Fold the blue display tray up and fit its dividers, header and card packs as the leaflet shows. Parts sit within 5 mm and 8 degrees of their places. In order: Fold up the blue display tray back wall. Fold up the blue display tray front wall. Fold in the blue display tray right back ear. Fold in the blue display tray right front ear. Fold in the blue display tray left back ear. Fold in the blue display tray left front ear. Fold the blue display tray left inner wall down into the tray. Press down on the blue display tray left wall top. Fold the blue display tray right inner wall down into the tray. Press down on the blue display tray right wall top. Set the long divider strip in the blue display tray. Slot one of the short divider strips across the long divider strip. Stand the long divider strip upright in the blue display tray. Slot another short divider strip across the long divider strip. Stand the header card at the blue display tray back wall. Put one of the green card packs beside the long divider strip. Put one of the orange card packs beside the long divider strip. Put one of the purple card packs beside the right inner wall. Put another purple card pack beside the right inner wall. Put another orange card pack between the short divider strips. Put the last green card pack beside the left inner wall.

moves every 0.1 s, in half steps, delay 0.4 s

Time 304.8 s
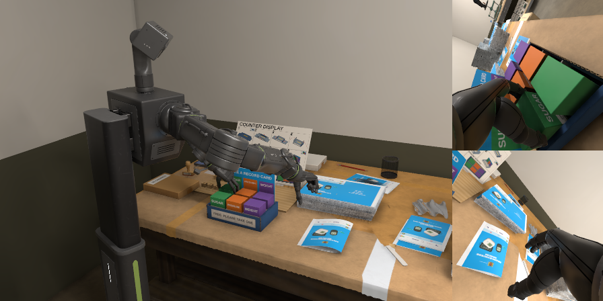C520 R567668578524597500571483569067t513499604i520579605m505579605r492534555l482532550e499600507 L498703672514595529415497552069t513501605i520419606m504420606r492464547l482465543e431624724

Lm501496500
L497496501
L497470501m501496500e508472506
L498442499
L498414499i499501501
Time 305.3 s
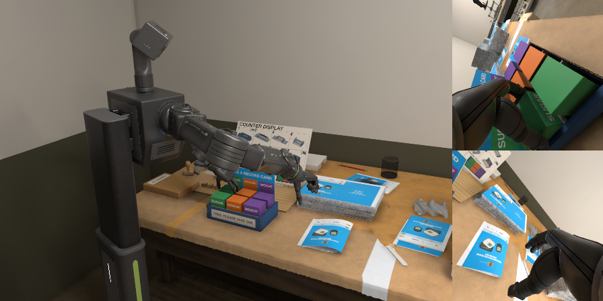C520 R567668578524597500571483569067t513499604i520579605m505579605r492534555l482532550e499600507 L498703672514595529415496552074t513503604i520415605m504418606r492464547l482465543e431624724

L494400493t500502500m500501499r500501501l500500501
L480398470i500501500m500502500l500501503
L463404437r500502505e519456501
L444420410i501498499r500501504l501501504e534480486
L435436402i501496498l501501503e544494477
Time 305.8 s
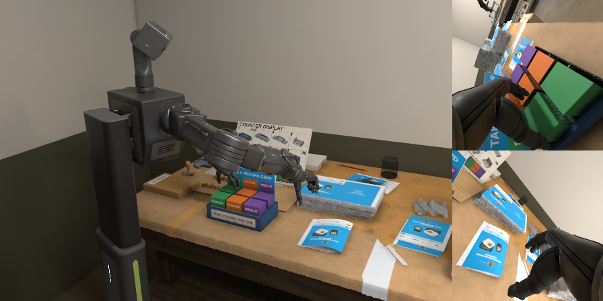C520 R567668578524597500571483568067t513499604i520579605m505579605r492534555l482532550e499600507 L498692672514595529415496552076t513504604i519416606m505415606r492464547l482465543e432616726

L447458424r500500502l501501503
hold
Lr500500502
Ll500500501
Lr500500502
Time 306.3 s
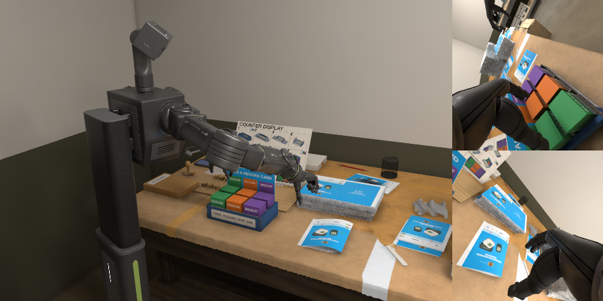C520 R567668578524597500571483568067t513499604i520579605m505579605r492534555l482532550e499600507 L489676657514595529415496552075t513506604i520419607m505416606r492466552l482467548e437611724

hold
hold
Lr500500501
hold
hold
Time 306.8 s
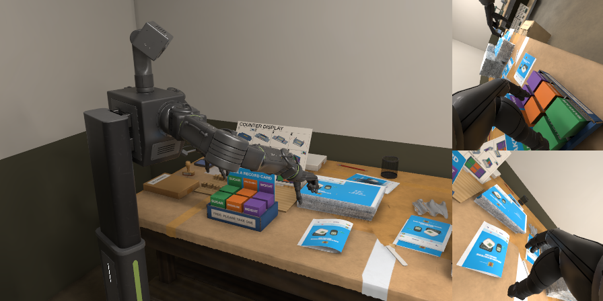C520 R567668579524597500571483569067t513499604i520579605m505579605r492534555l482532550e499600507 L487675655513595529415496552076t513506604i520418607m505416606r492466555l482467550e438611724

hold
hold
hold
hold
hold
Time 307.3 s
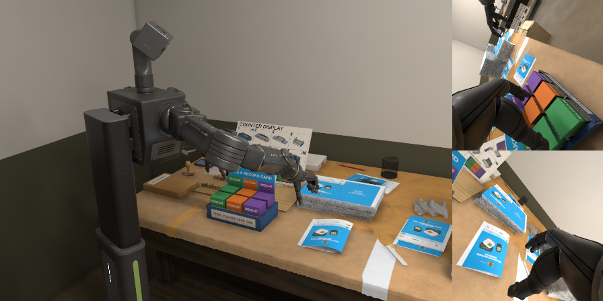C520 R567668578524597500571483568067t513499604i520579605m505579605r492534555l482532550e499600507 L487675655513595529415496552076t513506604i520418607m505416606r492466556l482467550e438611724

hold
hold
hold
hold
hold
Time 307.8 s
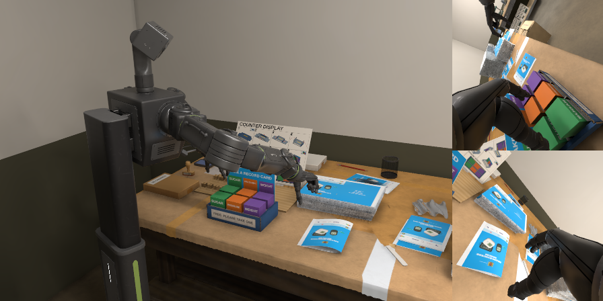C520 R567668578524597500571483569067t513499604i520579605m505579605r492534555l482532550e499600507 L487675655513595529415496552076t513506604i520418607m505416606r492466556l482467550e438611724

done
